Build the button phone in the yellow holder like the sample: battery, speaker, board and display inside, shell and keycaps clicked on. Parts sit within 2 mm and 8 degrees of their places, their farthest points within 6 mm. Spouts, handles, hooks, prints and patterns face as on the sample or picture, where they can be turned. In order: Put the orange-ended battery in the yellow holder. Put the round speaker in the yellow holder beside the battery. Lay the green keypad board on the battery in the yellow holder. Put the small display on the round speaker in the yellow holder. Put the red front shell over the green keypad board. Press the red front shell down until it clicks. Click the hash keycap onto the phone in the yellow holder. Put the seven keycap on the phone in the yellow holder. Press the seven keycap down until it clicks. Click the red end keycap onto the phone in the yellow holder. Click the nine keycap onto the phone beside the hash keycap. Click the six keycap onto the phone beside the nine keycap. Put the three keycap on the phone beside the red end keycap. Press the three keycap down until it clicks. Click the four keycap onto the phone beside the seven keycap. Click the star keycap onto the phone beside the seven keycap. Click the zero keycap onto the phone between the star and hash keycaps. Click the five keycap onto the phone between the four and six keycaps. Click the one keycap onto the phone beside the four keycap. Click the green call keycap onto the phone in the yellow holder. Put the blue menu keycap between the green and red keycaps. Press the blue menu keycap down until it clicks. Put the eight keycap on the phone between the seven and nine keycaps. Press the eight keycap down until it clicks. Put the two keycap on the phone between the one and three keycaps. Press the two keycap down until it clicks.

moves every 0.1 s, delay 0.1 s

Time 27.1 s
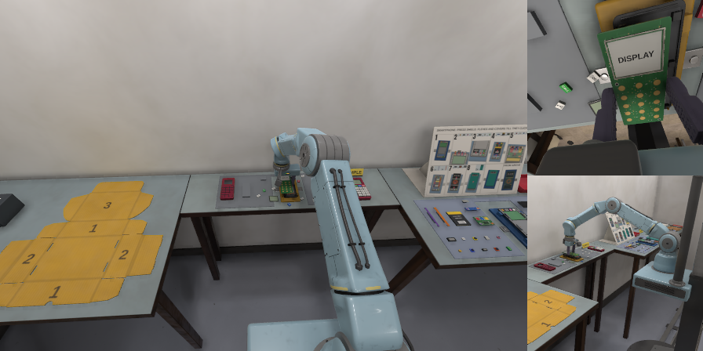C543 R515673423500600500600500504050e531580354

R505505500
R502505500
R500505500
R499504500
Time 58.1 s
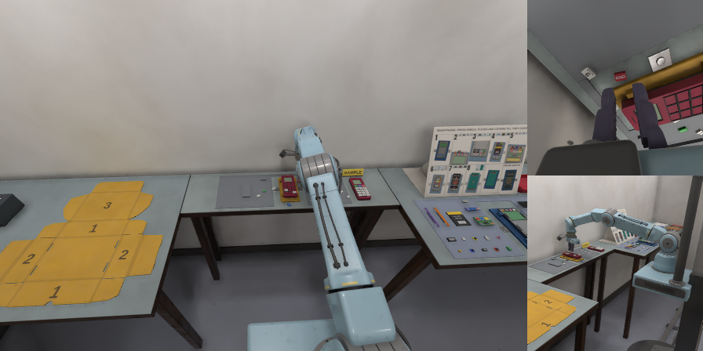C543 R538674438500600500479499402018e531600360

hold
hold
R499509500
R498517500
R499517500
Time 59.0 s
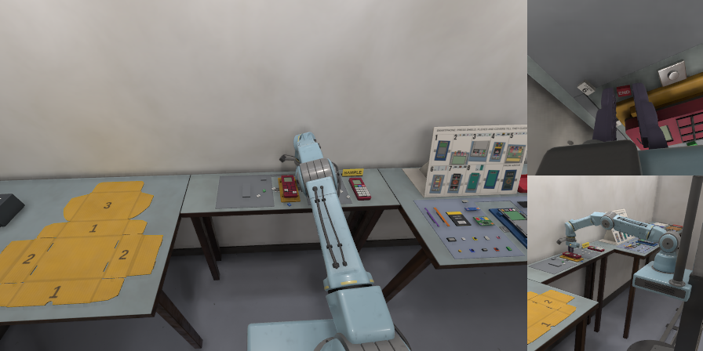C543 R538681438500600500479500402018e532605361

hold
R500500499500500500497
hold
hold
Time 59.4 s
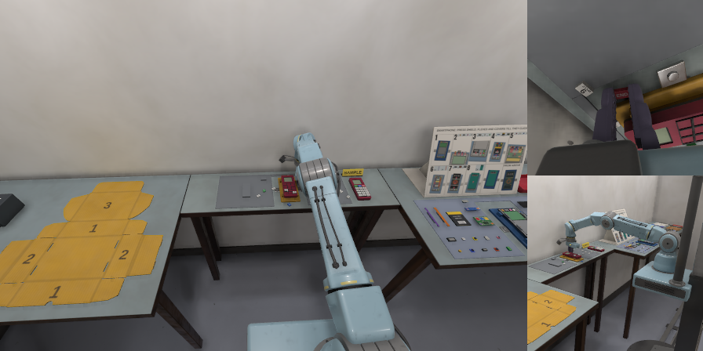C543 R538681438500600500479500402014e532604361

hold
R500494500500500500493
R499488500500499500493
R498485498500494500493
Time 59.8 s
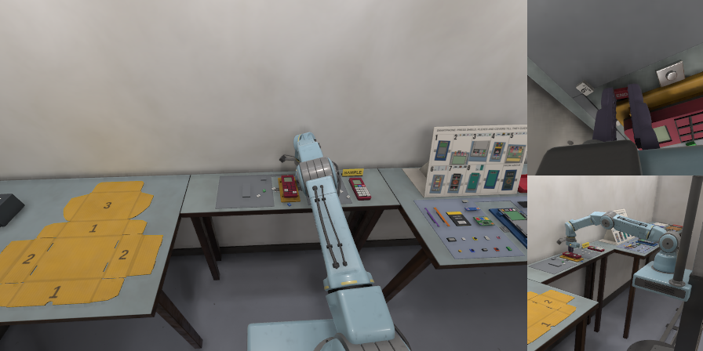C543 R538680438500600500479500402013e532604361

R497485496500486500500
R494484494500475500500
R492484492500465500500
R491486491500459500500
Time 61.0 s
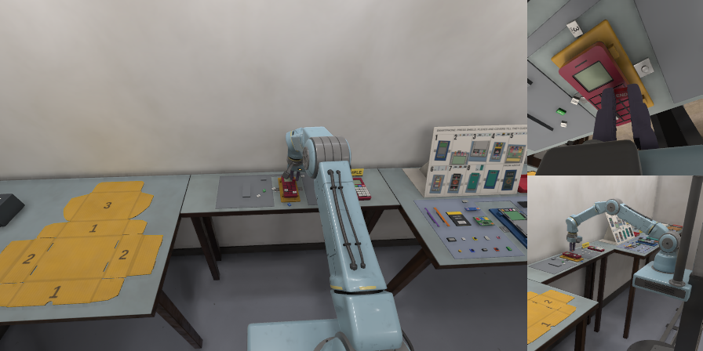C543 R528670428500600500598500480013e533582355

R495500496500481500500
R498500498500491500500
R500501499500497500500
hold
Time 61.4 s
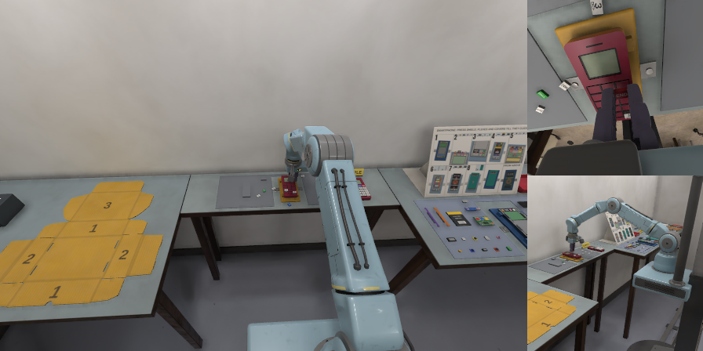C543 R526670426500600500600500504013e533580354

hold
R501503500500501499500
R502506499
R501507499
R501507500
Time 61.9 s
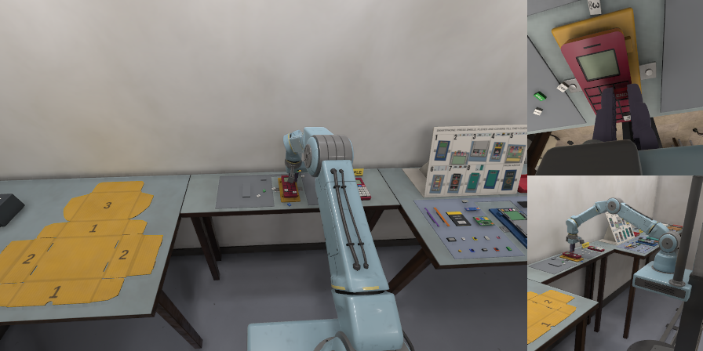C543 R526671426501600500600499504013e533581355

R500508500
R500510500
R500514500
R500519500
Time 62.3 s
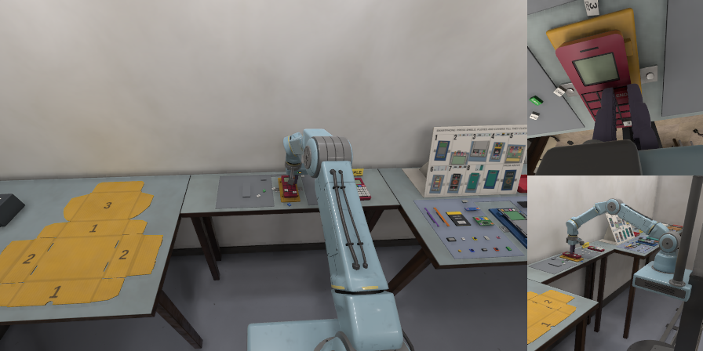C543 R526673426501600501600499504013e533582355

R500519500
R500518500499500501510
R500510500499500501505
R500502500
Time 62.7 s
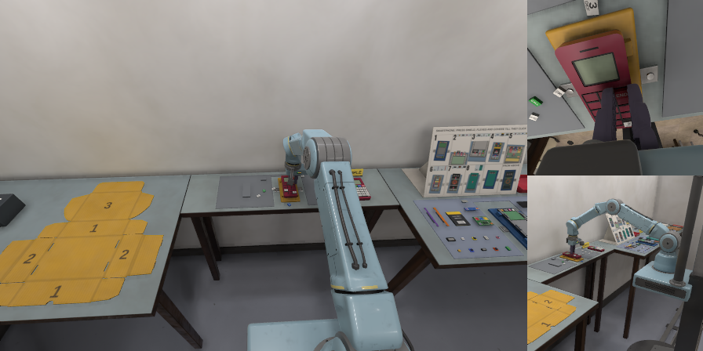C543 R526674426501600501600499503013e533582356

R500500500500500500500
hold
hold
hold
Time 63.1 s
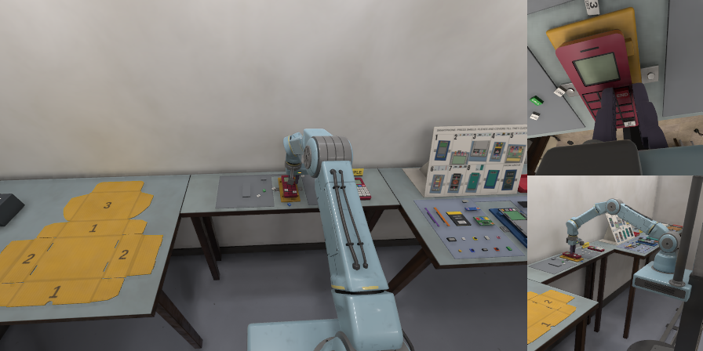C543 R526673426501600500600499503018e533582355

hold
R500494500
R501489501
R504486505501499500500
R508488511502497500500
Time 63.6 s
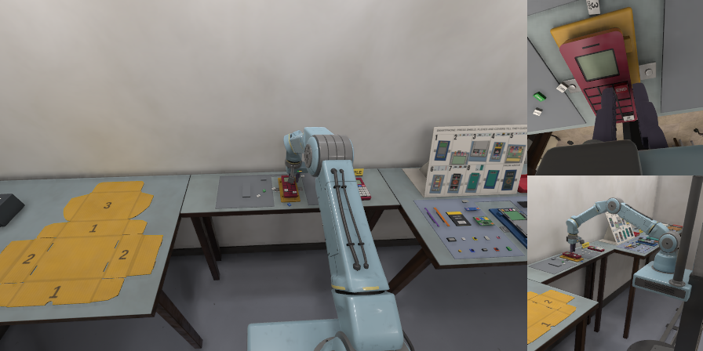C543 R526670426501600501600499504018e533580355

R515493520503494501500
R520500526504492501500
R523508530505491501500
R522512529505491501500
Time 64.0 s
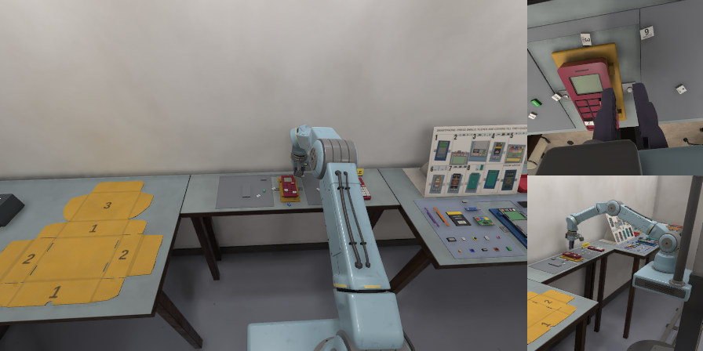C543 R534669435500600506599500513018e537585356

R517513522504494501500
R511511515503496501500
R505506507
hold
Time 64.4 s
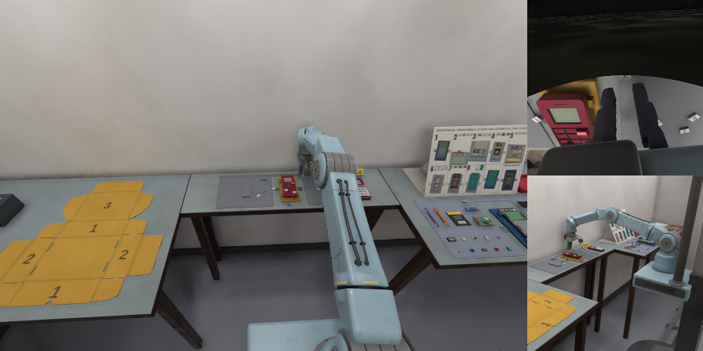C543 R540673443498599510598500522018e542598360

hold
R500500501
hold
R500500500
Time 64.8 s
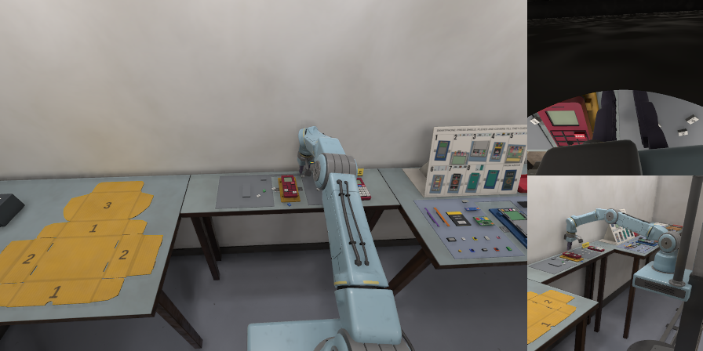C543 R540674444498599511598500522018e543599360

R500501500
R500508501
R500515502
R500516501
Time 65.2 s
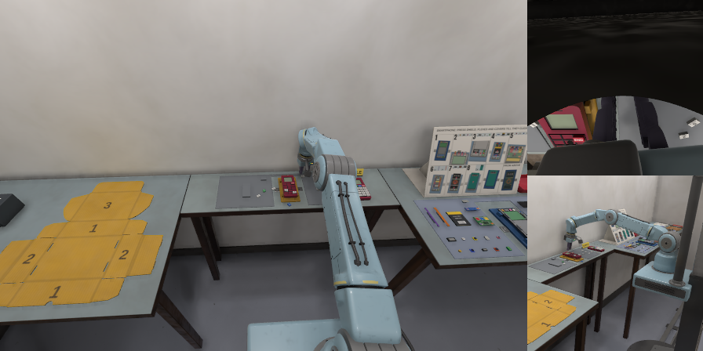C543 R540676444498599511598500522018e543600360

R500511501
R500507501
R500505501500499500494
hold
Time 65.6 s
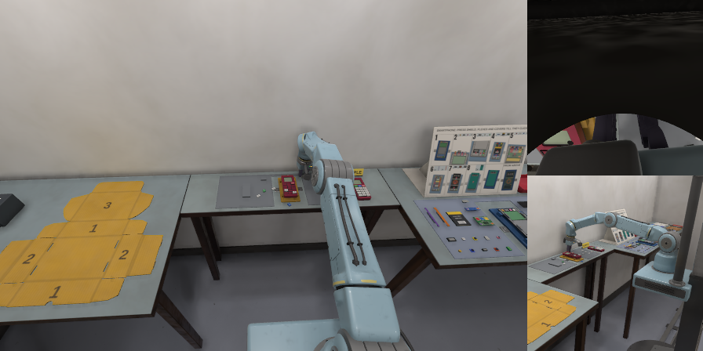C543 R540680444498599510598500522018e542605361

R502500500500500500500
R502500500500500500497
hold
hold
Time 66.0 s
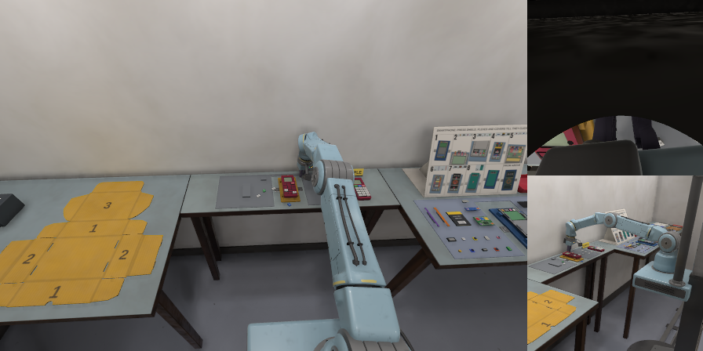C543 R541681444497599510597500522014e543605361

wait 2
R500492500500500500493
R499484498500501500493
R497479493500501500493
R494480487500502500500
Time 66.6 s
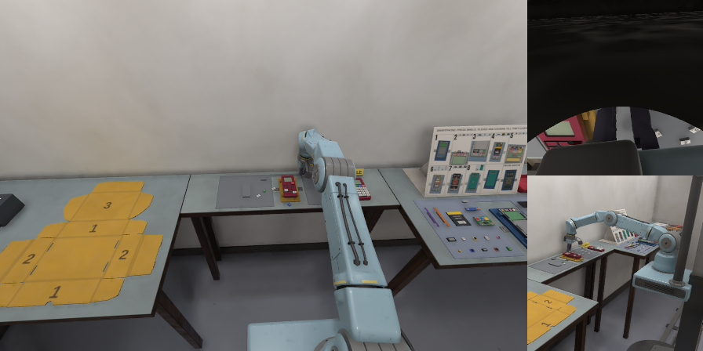C543 R541676444497599511598500522013e543602361

R490481478500504500500
R485484470500505500500e498451485
R483490465499506500500
R483497463499507500500
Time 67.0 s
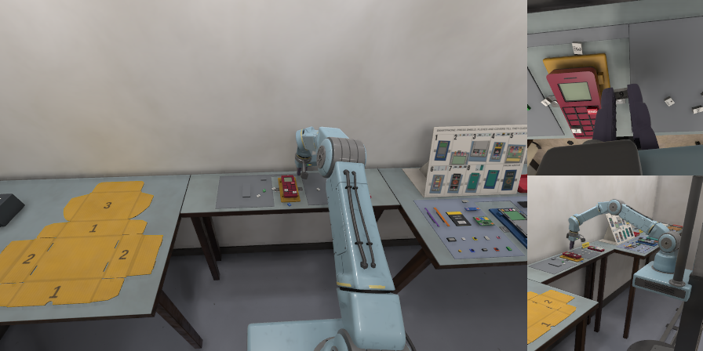C543 R535669434498599511599500516013e542584356

R482501463500506500500
R483503466500505500500
R487504474499505500500
R491504483
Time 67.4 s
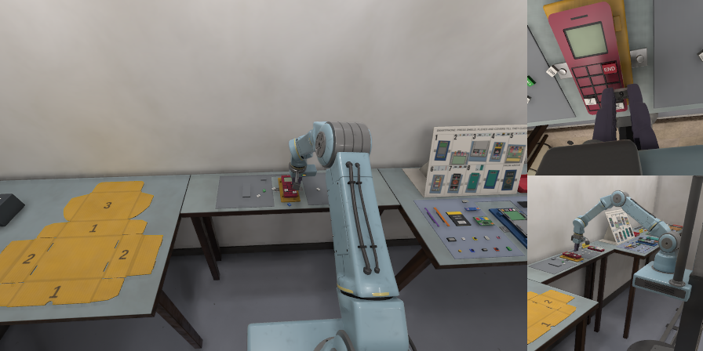C543 R528669419499599511600500506013e538569349

R496502492500501500500
hold
R500500499
hold
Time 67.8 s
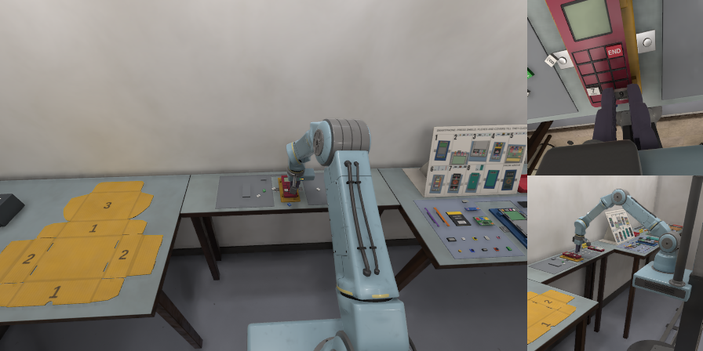C543 R526670415499599511600500505013e536566348

R500500500
R501503501499500500500
R501507501
R500508501
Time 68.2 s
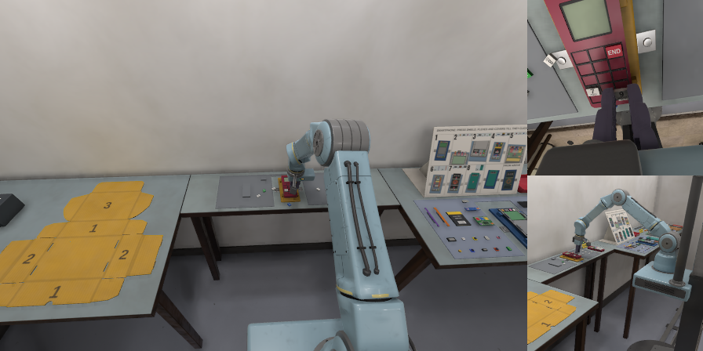C543 R527671415499599510600500505013e536567348

R500506500
R500508500
R500510500
R500513500
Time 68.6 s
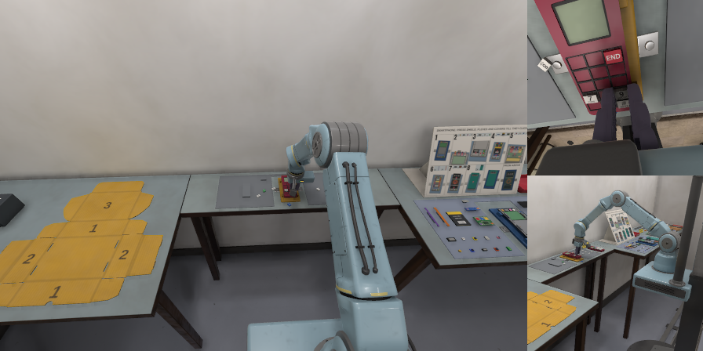C543 R527673416499599510600500504013e536569349

R500518500
R500519500
R500518500499500500510
R499511500499500500505
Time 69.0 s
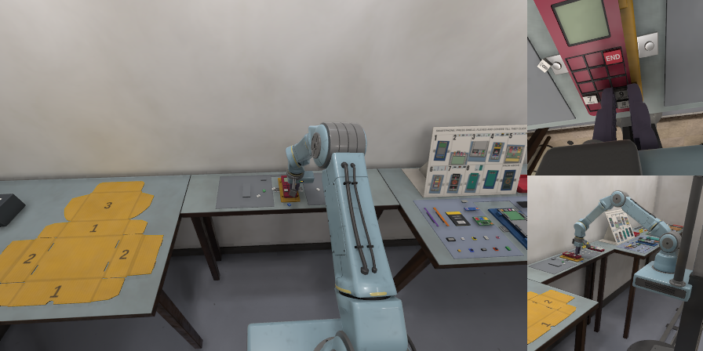C543 R527674416500599511600500504013e535570350

R499502500
R500500500
hold
hold
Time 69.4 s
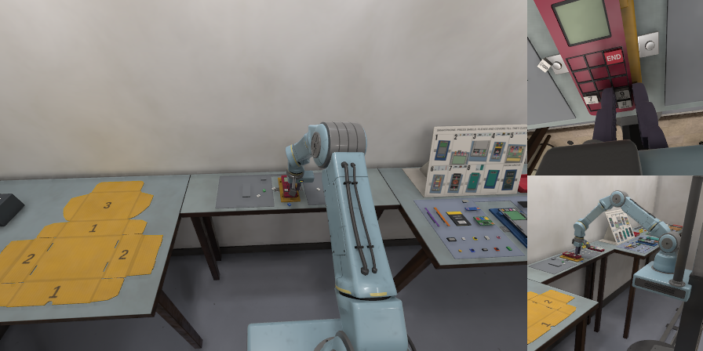C543 R527673416500599510600500504018e535569349

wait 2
R500494500
R501487499500501501500
R506484498500507501500
R514486498499515501500
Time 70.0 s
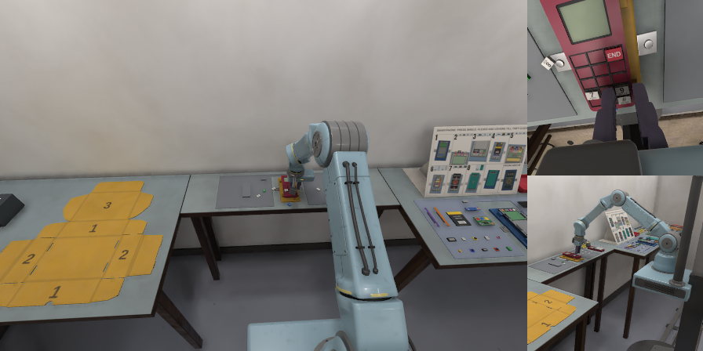C543 R527671415499599510600500504018e536567348

R526490498498527502500
R536494498498538503500
R542497498498544504500
R543499498498547504500
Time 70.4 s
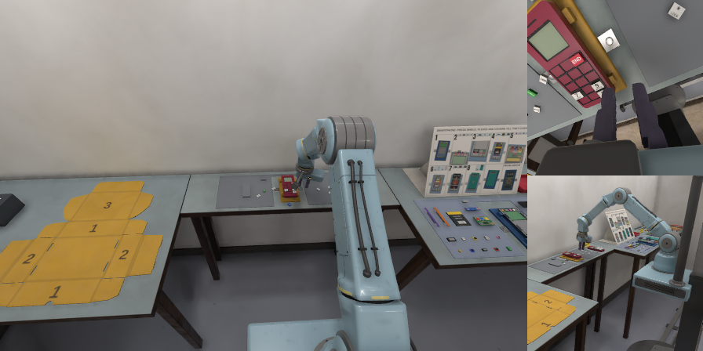C543 R537666414500600509594503466018e538564346

R545500498498548503500
R545502498498548502500
R545504497498549502500
R544507497498548502500
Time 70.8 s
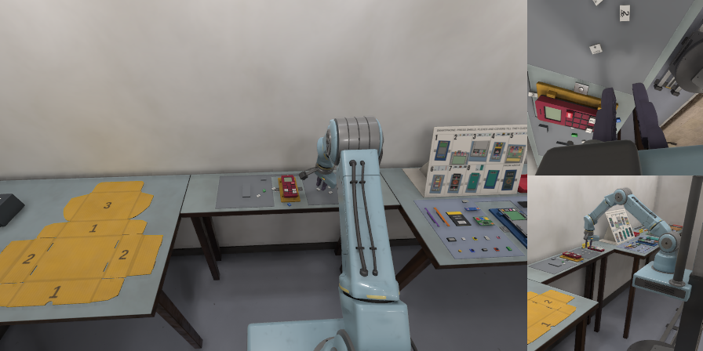C543 R556666413500600506547505412018e542565347

R545510498498549502500
R544511498498547502500
R543511498498546501500
R539510498498542501500
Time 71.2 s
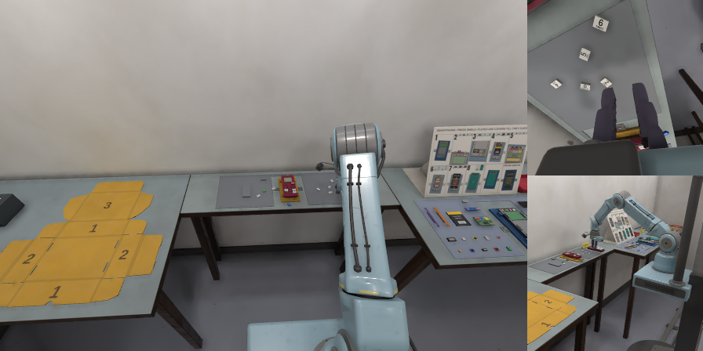C543 R576670412500600503476503403018e546572350

R528508498499531500500
R519506499499520500500
R509502500500510500500
hold
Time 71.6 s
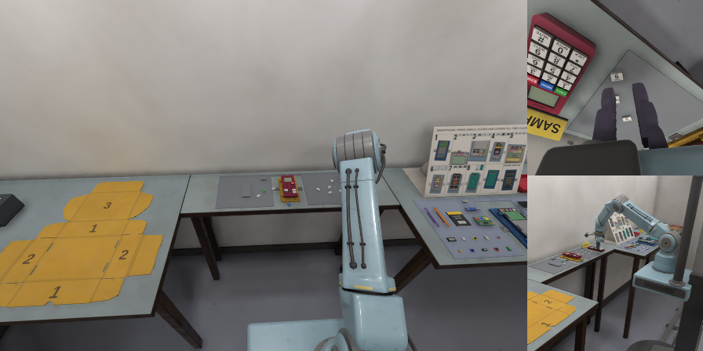C543 R589673412500600501433501425018e550579353

hold
hold
R499510502499499500500
R499518503
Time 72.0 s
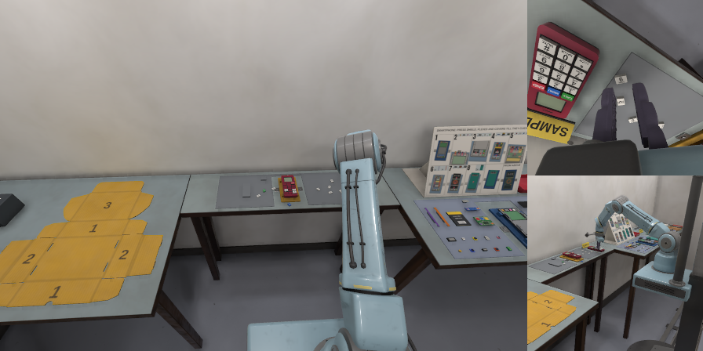C543 R590673411500600501431501428018e550579353

R500518502
R500511500
R500506500
R500504501500500500494
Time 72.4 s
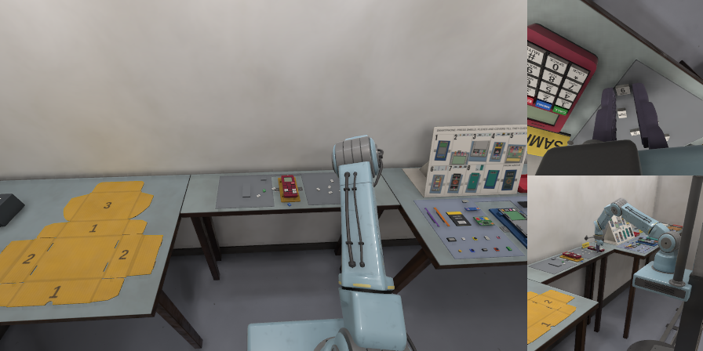C543 R590680412500600500431500427018e551584355

R500502500
R499501498
R499500498500500500497
hold
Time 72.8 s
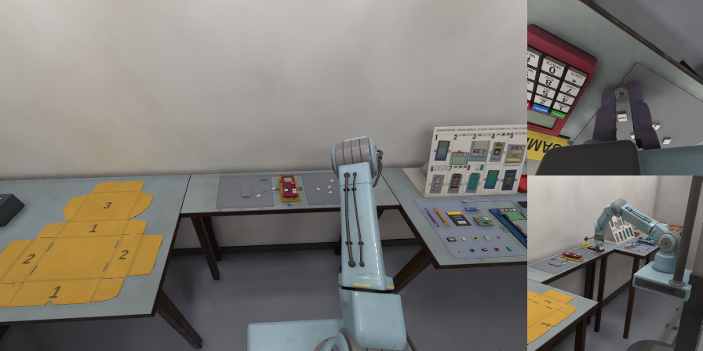C543 R589681412500600500431500427014e551585355

hold
R500495500500500500493
R499489500500498500493
R493485501500493500493
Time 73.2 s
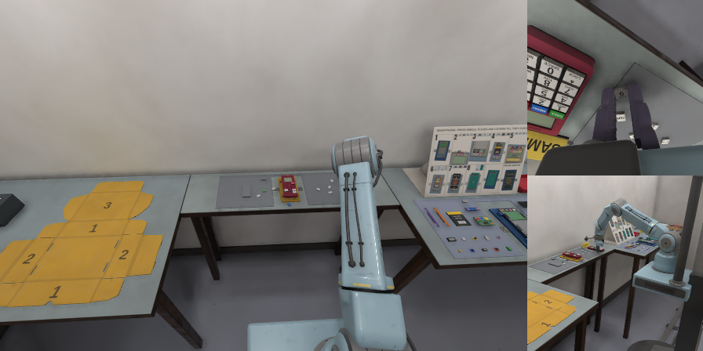C543 R589680412500600500431500427013e551584355

R485484502500485500500
R474484503500473500500
R465484504500463500500
R459485505500456500500
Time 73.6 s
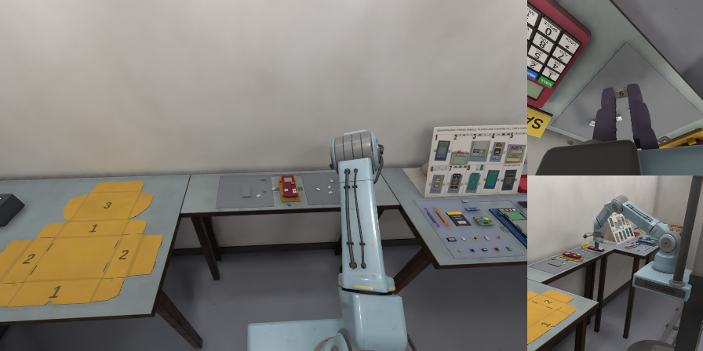C543 R583673413500600500450500413013e548578353

R457488504500453500500
R455491505500451500500
R455495505500452500500
R455500505500452500500
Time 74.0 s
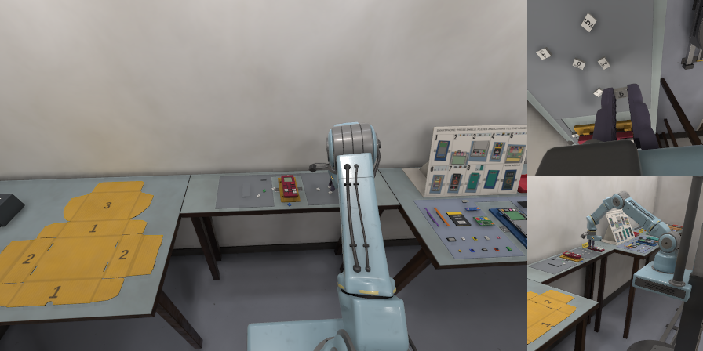C543 R565668415500600500517500402013e543571350

R456503504500453500500
R455504505500452500500
R456504505500452500500
R458505504500454500500
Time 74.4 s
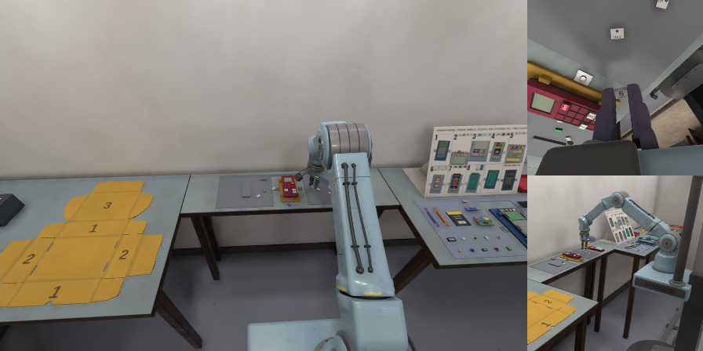C543 R545668417500600500579500438013e538571350

R462504504501459500500
R471503503501469500500
R480502502500479500500
R492501501500490500500e502503502
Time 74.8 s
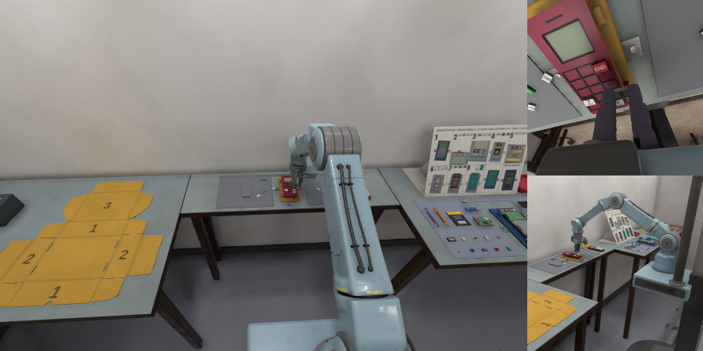C543 R529670419500600501600500495013e534573351

hold
hold
hold
R500502500
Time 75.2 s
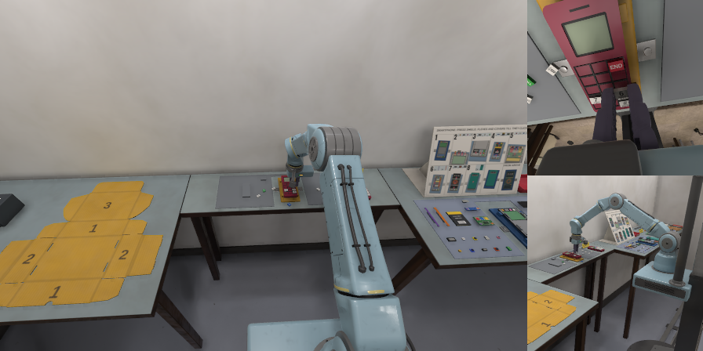C543 R526670419500600501600500504013e535573351

R500505500
R500506499499500500500
R500506500
R500508500
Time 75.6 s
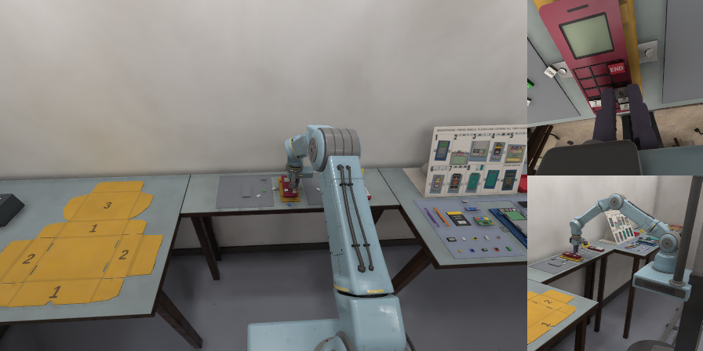C543 R526672419500600500600500504013e535574352

R500510500
R499514500
R499519500
R499519500
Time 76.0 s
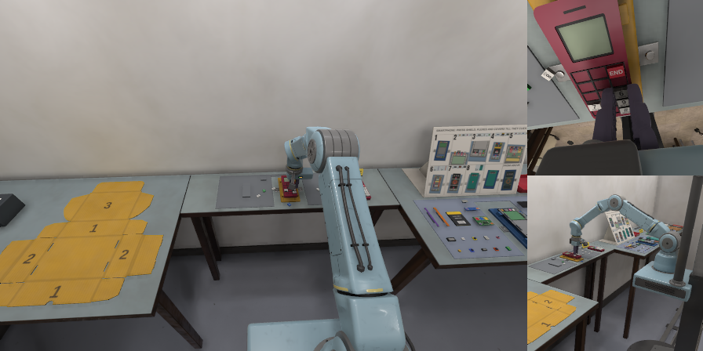C543 R526674419501600500600499503013e534576353

R499517500500500501510
R499509500499500501505
R499501500
R499499500
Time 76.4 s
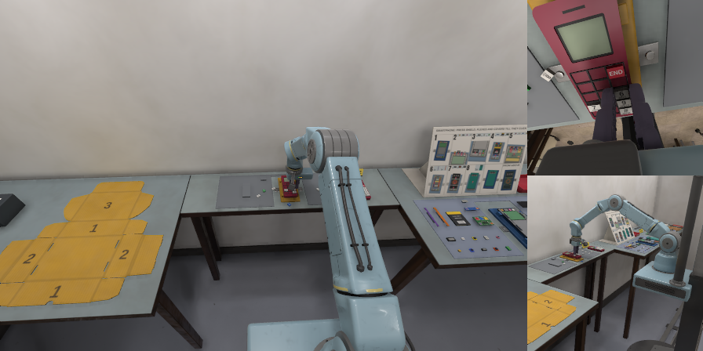C543 R526674419501600500600499503018e534576353

hold
hold
hold
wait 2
R500494500
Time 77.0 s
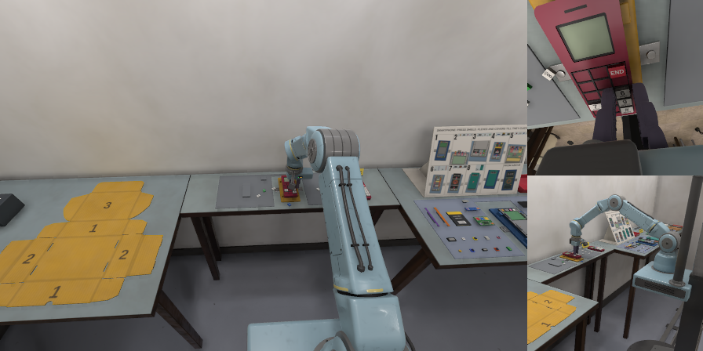C543 R526673419500600500600500503018e535575352

R500489501501500500497
R499486508502501500500
R498488517504502500500
R497493530507504501500
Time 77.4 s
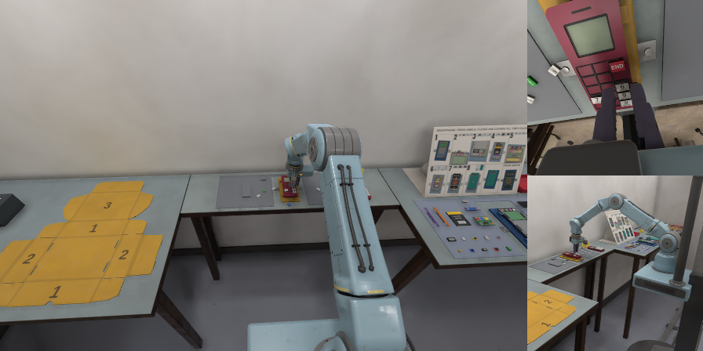C543 R526669420500600501600500503015e534574352

R497499540510507501500
R496506546511508501500
R495509545511507502500
R497510535509505502500
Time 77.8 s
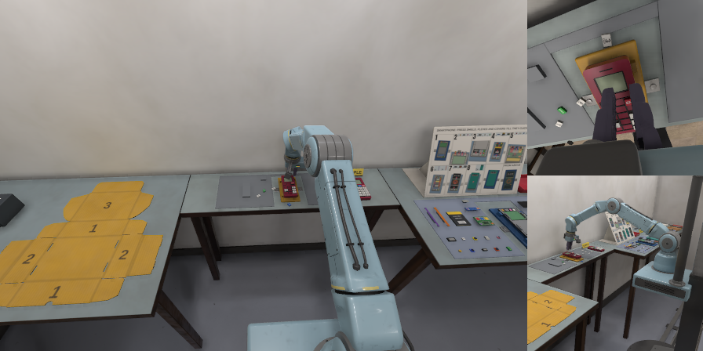C543 R525668436500599514600501494015e533583355

R499508524506504501500
R499504512
hold
R500500500501500500500
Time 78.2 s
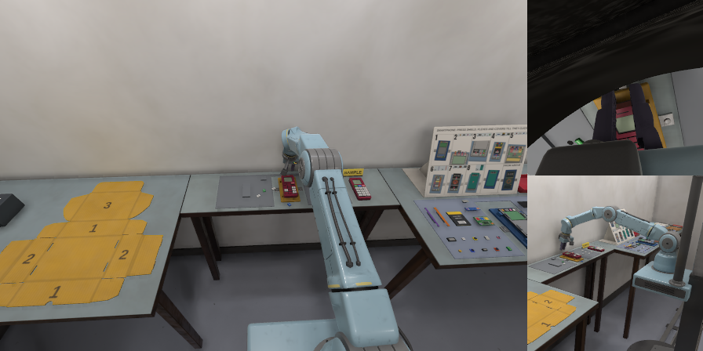C543 R524671447499597523599504489015e532594359

hold
hold
R499509498
R499516495
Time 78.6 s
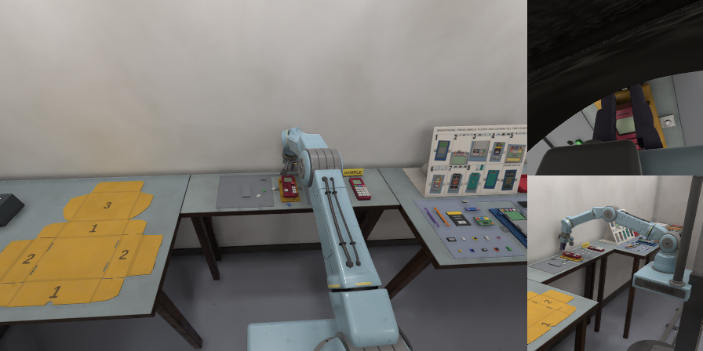C543 R524671447499597524599504489015e532593359

R498516495
R499511497
R499510500
R500510501
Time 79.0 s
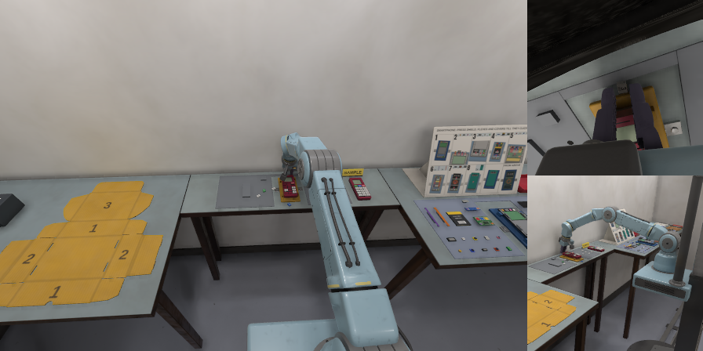C543 R523677445499597524599504489015e531595359

R500506502
R500503501500500500494
R501502500
R502501500
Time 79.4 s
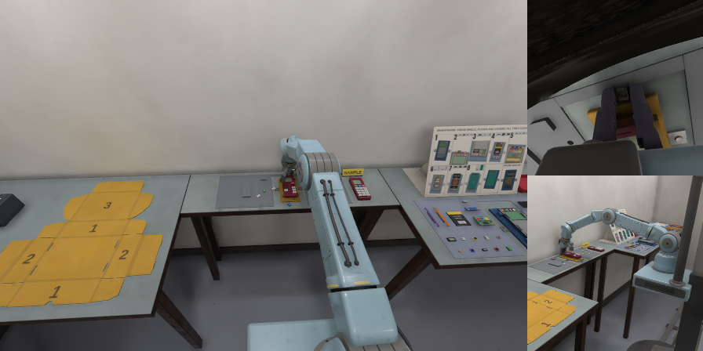C543 R523680446499597524599504489015e531597359

hold
hold
R500500500500500500497
hold
